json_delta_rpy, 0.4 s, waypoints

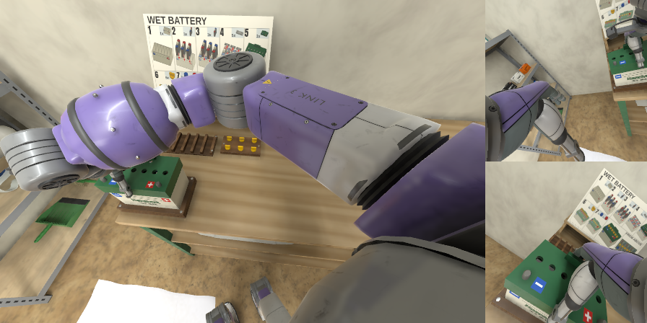R 466 100 990, 0 1 -100, 85 -53 -1, 96, tips 15 -15 122, 21 109 122, 4 106 126, -12 106 122. L 330 398 1096, 0 0 -100, -100 0 0, 96, tips 15 12 123, 21 -106 124, 4 -106 125, -13 -107 122. Base. Head -27 53. Camera 119 -34 1371, 53 -28 -80, -46 -89 0

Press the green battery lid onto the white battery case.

{"right": {"position": {"x": -0.2, "y": -0.2, "z": -15.2}, "rotation": {"roll": -0.5, "pitch": -0.2, "yaw": 0.3}, "grip": 0.96, "thumb": {"thumb_x": 1.0, "thumb_y": 23.0, "thumb_z": 4.0}, "index": {"index_x": -0.2, "index_y": -9.7, "index_z": 3.2}, "middle": {"middle_x": 0.0, "middle_y": -8.0, "middle_z": 1.0}, "ring": {"ring_x": 0.0, "ring_y": -2.0, "ring_z": 0.0}}, "left": {"position": {"x": 1.1, "y": 0.2, "z": -0.4}, "rotation": {"roll": 0.0, "pitch": 0.1, "yaw": 0.0}}, "head": {"pan": 0.1, "tilt": -0.1}}
